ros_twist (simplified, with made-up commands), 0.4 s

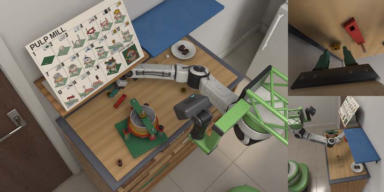R 1007 183 45, 16 55 -82, -96 28 0, 44. Base. Camera 259 621 1359, 39 -36 -85, -67 -74 0

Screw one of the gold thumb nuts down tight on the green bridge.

twist: {linear: {x: 0.008, y: 0.024, z: -0.033}, angular: {x: 0.00, y: 0.00, z: 0.00}}
gripper: {position: 0.044}
cmd_vel: {linear: {x: 0.000, y: 0.000}, angular: {z: 0.000}}
